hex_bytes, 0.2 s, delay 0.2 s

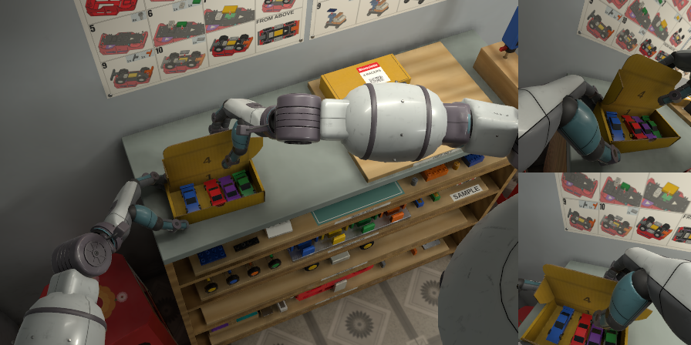R -77 952 704, -42 90 -12, -32 -2 95, 52, tips 21 21 153, 30 93 155, 6 93 155. L -186 1035 614, 76 57 30, 35 4 -94, 88, tips 22 -4 153, 30 -112 155, 6 -112 155. Base. Camera 1863, 0 83 56, 100 0 0

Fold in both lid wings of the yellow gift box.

6658947168128C07ED92780080080080080080080080080080080080080080080062580082980B8007E580A8007F380D800800800
